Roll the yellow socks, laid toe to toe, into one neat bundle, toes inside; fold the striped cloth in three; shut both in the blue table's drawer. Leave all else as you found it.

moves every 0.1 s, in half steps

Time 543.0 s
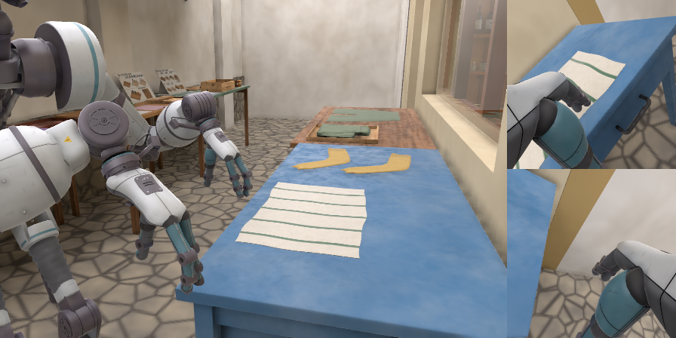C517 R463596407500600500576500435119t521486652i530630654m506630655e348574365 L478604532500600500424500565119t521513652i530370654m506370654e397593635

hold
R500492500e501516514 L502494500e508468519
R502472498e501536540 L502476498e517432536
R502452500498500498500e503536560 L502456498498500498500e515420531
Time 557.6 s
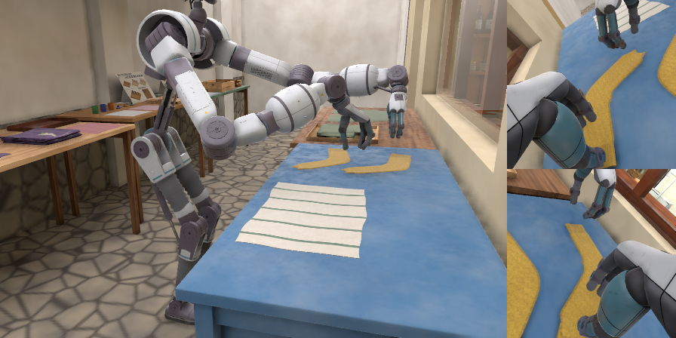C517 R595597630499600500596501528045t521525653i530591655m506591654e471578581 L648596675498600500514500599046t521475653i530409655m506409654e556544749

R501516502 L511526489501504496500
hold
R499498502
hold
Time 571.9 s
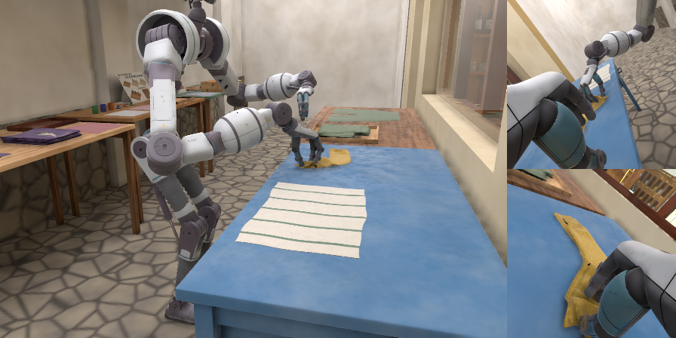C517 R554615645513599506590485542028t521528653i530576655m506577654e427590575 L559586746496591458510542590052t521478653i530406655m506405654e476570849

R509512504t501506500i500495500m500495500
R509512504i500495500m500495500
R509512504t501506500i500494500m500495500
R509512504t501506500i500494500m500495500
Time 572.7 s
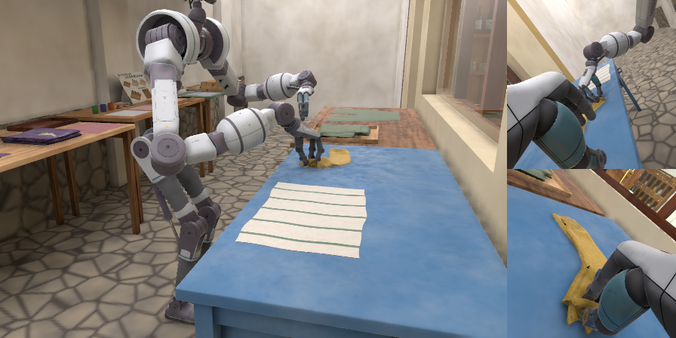C517 R556615647514599506590485542005t521538653i530562655m506565655e430591577 L559586746496591458510542590052t521478653i530406655m506405654e476570849

Rt500507500m500495500
R502506501t500507500
R502504499t500508499
R502502499t501505499i500497499m500498499
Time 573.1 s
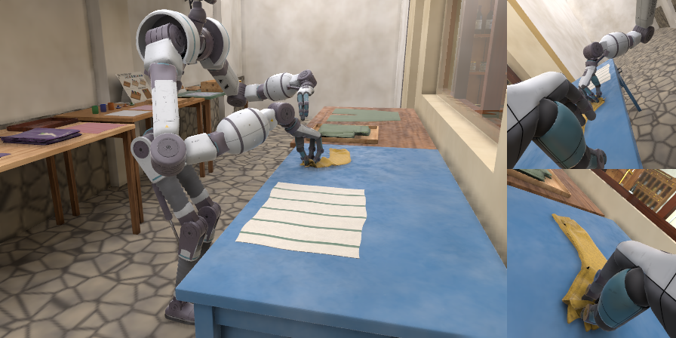C517 R556615647514599506589485542001t521541654i530563655m506562656e430591577 L559586746496591458510542590052t521478653i530406655m506405654e476570849

Rt501510497i500493498m500496498
R502498499t501515495i500490496m501494497
R502494501501500502500t502518495i499489496m501494497
R507482504495498514500i499490496
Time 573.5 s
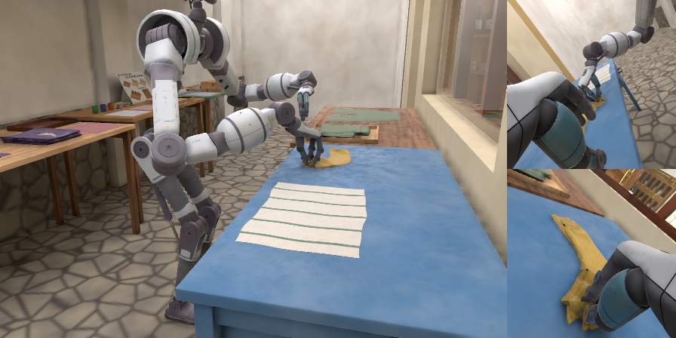C517 R557614647513599506590486542000t521541654i530561654m506560655e430591577 L559586746496591458510542590052t521478653i530406655m506405654e476570849

R516472506488498526500
R525466510482500534500
R533470514481500538500t501519494
R540476516481500538500
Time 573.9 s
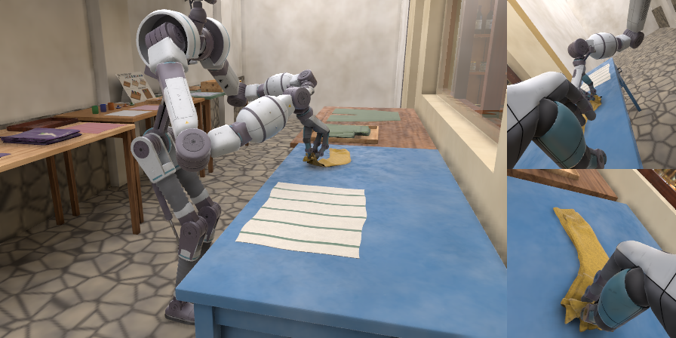C517 R561609648490599495590511543000t521541654i530561654m506560654e450588579 L559586746496591458510542590052t521478653i530406655m506405654e476570849

R544484517482498540500
R544496517481498538500
R544504517481498538500
R542516518481500538500
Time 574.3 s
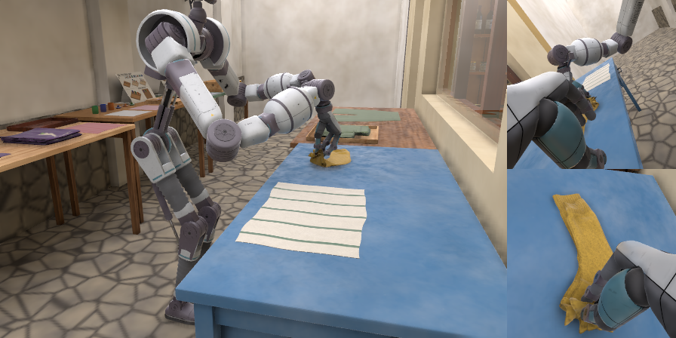C517 R567608650468593484584536541000t521541654i530561654m506560654e475582588 L559586746496591458510542590052t521478653i530406655m506405654e476570849

R540522518481500538500
R533530516483498536500e587460545
R526530514484498531500e574452530
R516520506489500520500e545466515
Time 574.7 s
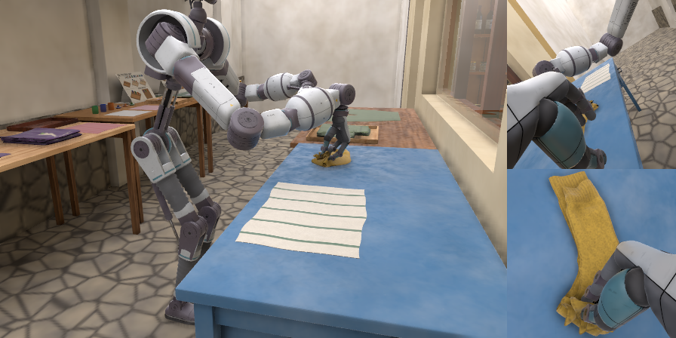C517 R574613653444577471569563535000t521541654i530560654m506559654e493574597 L559586746496591458510542590052t521478653i530406655m506405654e476570849

hold
hold
hold
hold
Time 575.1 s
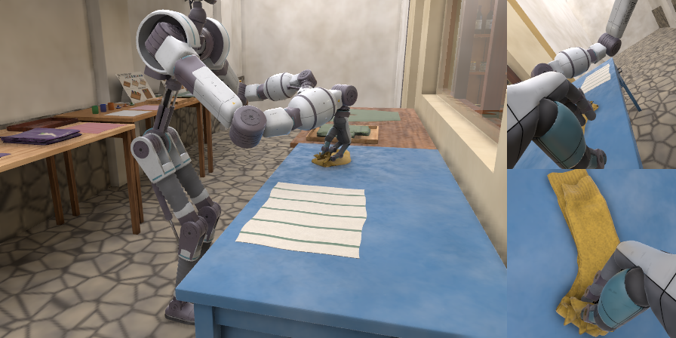C517 R574613653443577471569564534000t521541654i530560654m506559654e495572598 L559586746496591458510542590052t521478653i530406655m506405654e476570849

R498498499e497494490
R495496497t501513496i499498499m500503499e499486482
R492492494t500500498i500513502m499514500e500482477
R490492494t500490499i500523501m500519501e498484478
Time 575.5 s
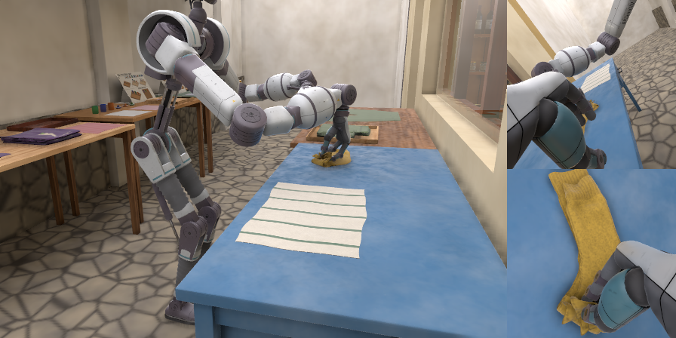C517 R573612652443577471569564534005t521542653i530565656m506569654e495570595 L559586746496591458510542590052t521478653i530406655m506405654e476570849

R491492496t501488500i500525500m500521501e499482480
R494488500501500498500t500504501i500503498m500499501e499482480
R509468502506500490500t500507500i500496499m500496500e499484482
R519448509511500480500t500503500i500497500m500499500e495488481
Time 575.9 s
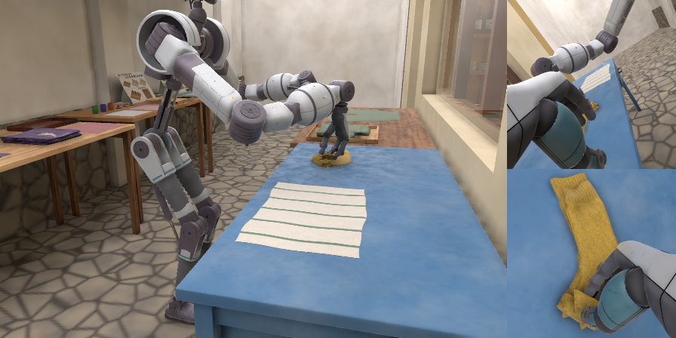C517 R573609652445579472571562535016t521539654i530576655m506575655e495567591 L559586746496591458510542590052t521478653i530406655m506405654e476570849

R517440508518500466500t500495499i500506499m500507499
R502446501523502453500t500491500i500509500m500510500
R488452493525502448500t500489500i500511500m500510500
R480452489527502445500t500491500i500508500m500508500
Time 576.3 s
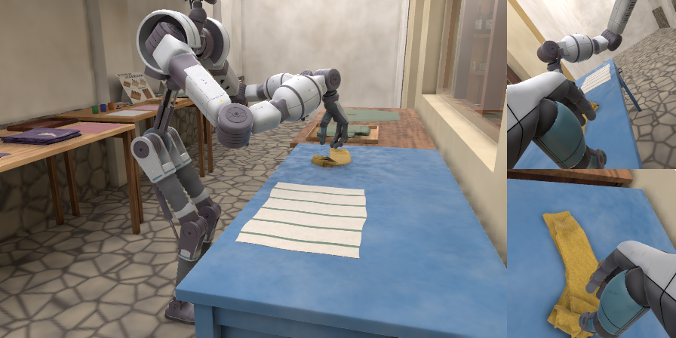C517 R575599654470594484585534541034t521531653i530585655m506586655e485568582 L559586746496591458510542590052t521478653i530406655m506405654e476570849

R473460484527500445500i500505500
R466476482527500445500
R464502481527500445500
R466528482529502445500
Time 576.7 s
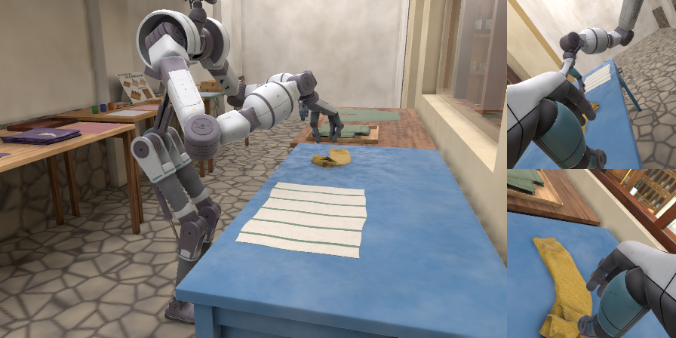C517 R570594652512599505589487543044t521526653i530590655m506590654e459575570 L559586746496591458510542590052t521478653i530406655m506405654e476570849

R474548486529500445500
R480550489526500450500
R490536494516500467500
hold
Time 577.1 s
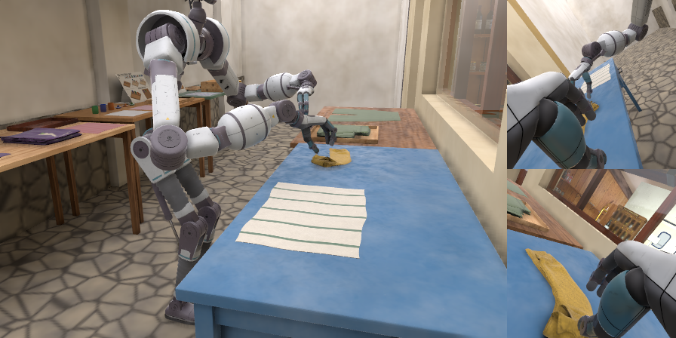C517 R568601650539590519581456539044t521526653i530590655m506590654e432583568 L559586746496591458510542590052t521478653i530406655m506405654e476570849

R502504499
hold
hold
hold
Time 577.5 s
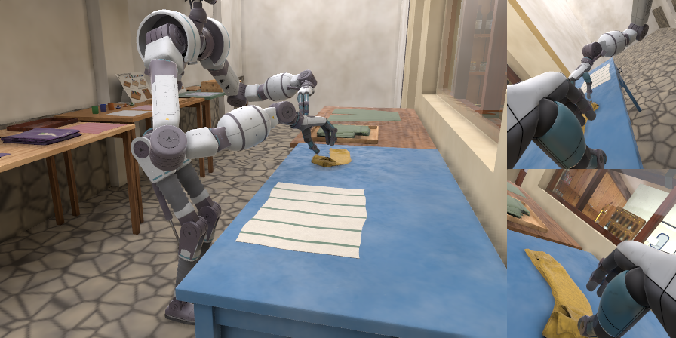C517 R568601650540590519581456538044t521526653i530590655m506590654e431583569 L559586746496591458510542590052t521478653i530406655m506405654e476570849

hold
R499500498
hold
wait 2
R492518492
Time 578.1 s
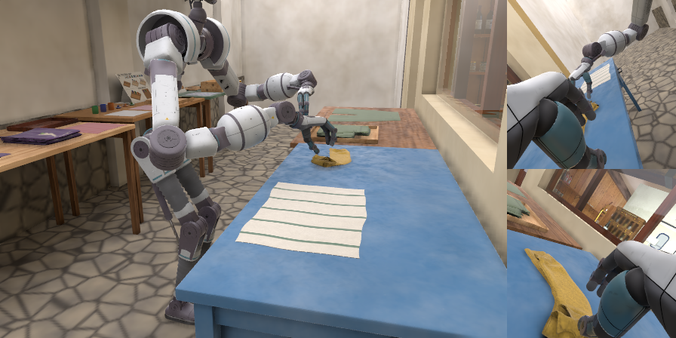C517 R568601650540590519581456538044t521526653i530590655m506590654e431583568 L559586746496591458510542590052t521478653i530406655m506405654e476570849

R484536486
R481550484
R489550490t500502500i500498500m500498500
R497546495t500505500i500495500m500495500
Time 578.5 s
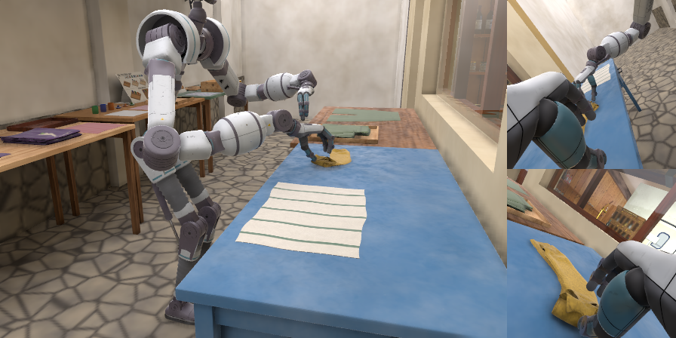C517 R565609648540590519581456538043t521526653i530590655m506590654e426583568 L559586746496591458510542590052t521478653i530406655m506405654e476570849

R502536499i500495500m500495500
R502522501t500504500i500495500m500495500
R505512503t500503500i500495500m500495500
Rt500502501i500495500m500495500
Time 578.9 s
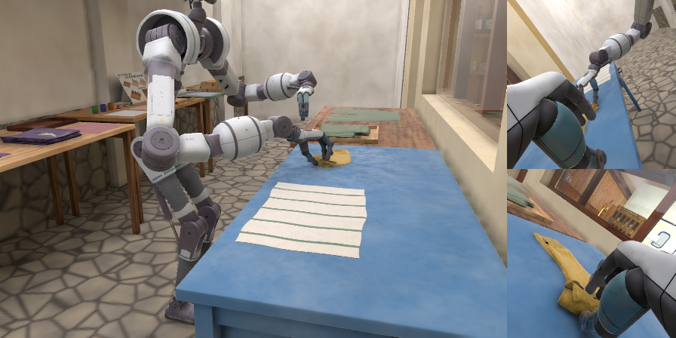C517 R566614647540590519581456538029t521534653i530583655m506583655e425584569 L559586746496591458510542590052t521478653i530406655m506405654e476570849

R507510502t500501501i500495500m500495500
R507510504t500501501i500495500m500495500
R507512504t500502501i500495500m500495500
R507512504t500502501i500494500m500495500
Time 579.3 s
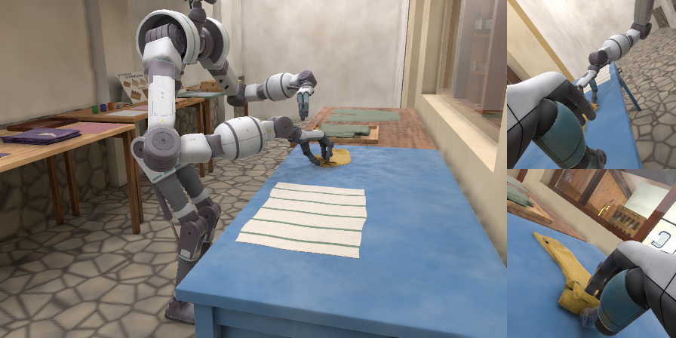C517 R567614648539590519581456539017t521539653i530577655m506577655e426585569 L559586746496591458510542590052t521478653i530406655m506405654e476570849

R507512502t500502501i500494500m500495500
R507512502t500503501i500494500m500495500
R505512503t500503501i500494500m500494500
R507514502t500504500i500493499m500494499
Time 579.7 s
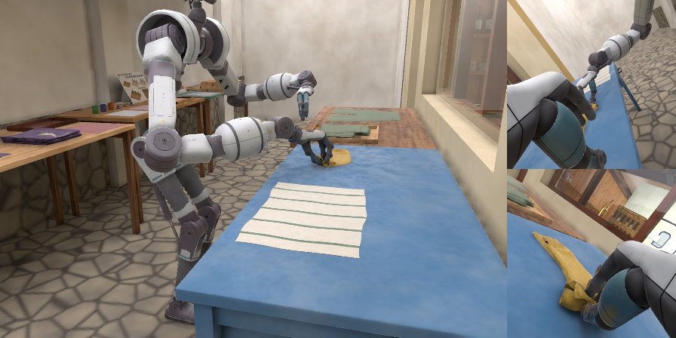C517 R567614648540590519581456539006t522545653i530571656m506571655e427585570 L559586746496591458510542590052t521478653i530406655m506405654e476570849

R507510502498500501500t499500500i500492499m500493499
R510494506489494511500i500495499m500496499
R514472507480488524500t500507498i500493497m500497498
R522452511471482532500t501514496i499490496m501495497
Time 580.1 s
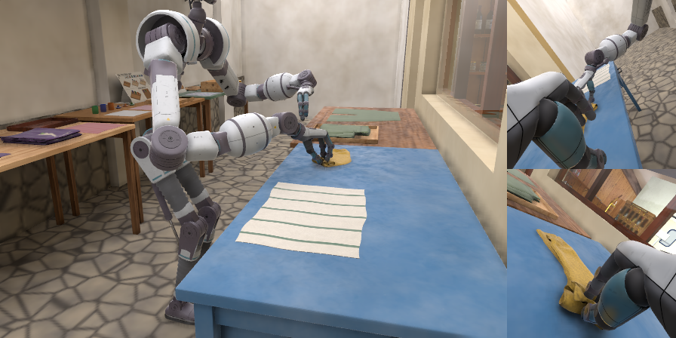C517 R568614649535592515582462543004t521543654i530567656m505568655e435582568 L559586746496591458510542590052t521478653i530406655m506405654e476570849

R523442515471480537500t502518495i499489496m501495498
R527444524469480539500
R533452531467480540500m500495498
R541468539467480540500t501517495
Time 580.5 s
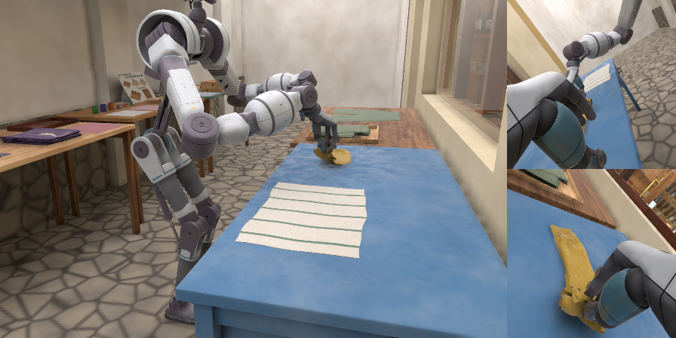C517 R572604651510599498581493558001t522545654i530567655m506568655e462572569 L559586746496591458510542590052t521478653i530406655m506405654e476570849

R547486543467480540500
R547506545467480540500m500494498
R544522542467480540500i500488495
R538536535467480540500
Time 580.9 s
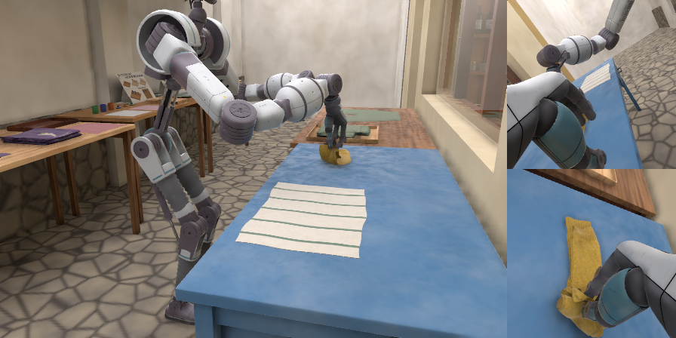C517 R581604659482594472567532567001t522545654i530567655m505567655e491564584 L559586746495591458510542590052t521478653i530406655m506405654e476570849

R533544531469480537500t501518494m501495497
R528548526470482535500
R520546520473484530500t501517494i498488496
R508526508482490517500t500509496i499496498m500501499
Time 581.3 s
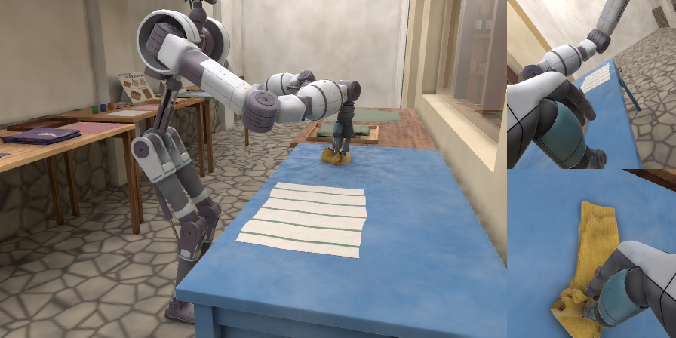C517 R585611663466581452549558565001t522546654i531567655m506566654e508559602 L559586746496591458510542590052t521478653i530406655m506405654e476570849

R499506498t500495499i499509500m500512500
R494492491t500485500i500518501m500519501
R493492489t500483500i500519499m500517500
R494492491t500489500i500511499m500513500
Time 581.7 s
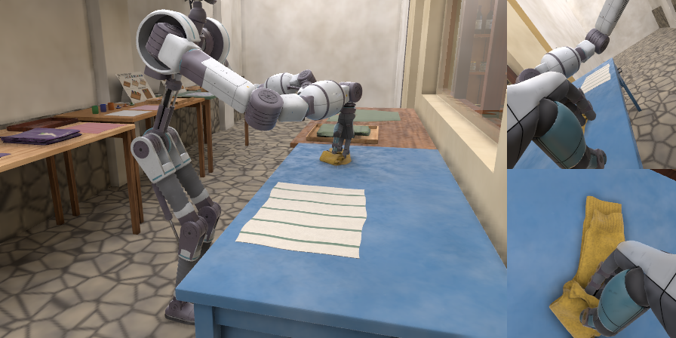C517 R585612662464577447544564563028t522533653i530582655m506583654e509558603 L559586746496591458510542590052t521478653i530406655m506405654e476570849

R497490497502500499500t500503500i500498499m500501500
R506466509512504491500t500502500i500498500m500501501
R513438517523510477500t500498500i500502500m500504500
R506426509536516464500t500492500i500508500m500506500e449510433
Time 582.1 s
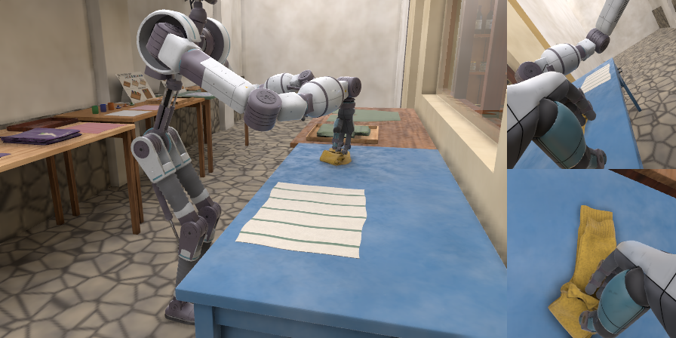C517 R586607663467581452548559566031t522533653i530583654m506586654e507558599 L559586746496591458510542590052t521478653i530406655m506405654e476570849

R492432494543520453500m500504500
R478442473550524447500m500501500
R470454465552524447500
R466484457551524449500e337552403
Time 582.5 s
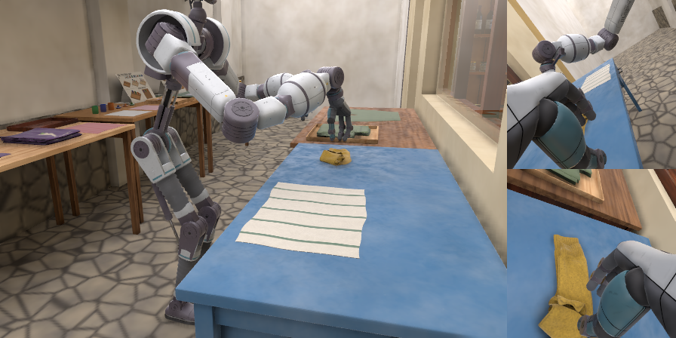C517 R585594662496599487572512568044t521526653i530591654m506591654e486566581 L559586746496591458510542590052t521478653i530406655m506405654e476570849

R464514458549522450500e332526400
R470540465549522450500e337508409
R477552475547522450500e354508434
R484542488534514464500e400512467
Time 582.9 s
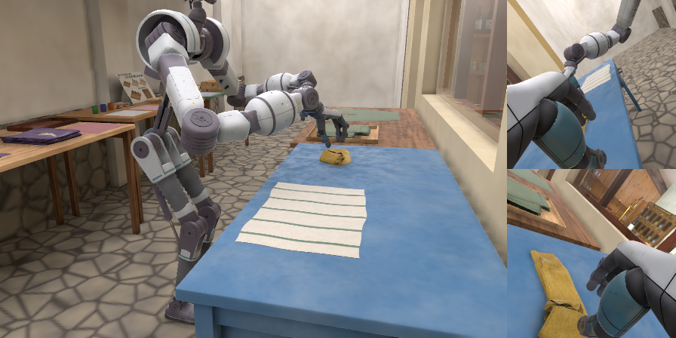C517 R580598657530594517578466552044t521526653i530591654m506591654e455569564 L559586746496591458510542590052t521478653i530406655m506405654e476570849

R491524496518506481500e451508488
Re487502497
R500504500500500500500
R500504500
